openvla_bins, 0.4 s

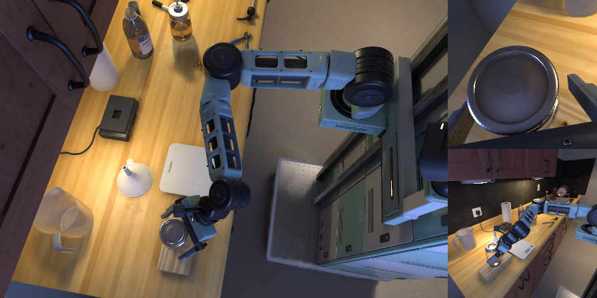R -131 231 883, -65 56 51, -44 -83 34, 110. Camera 1025, 0 -38 -93

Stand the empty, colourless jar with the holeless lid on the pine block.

151 109 112 128 128 128 254
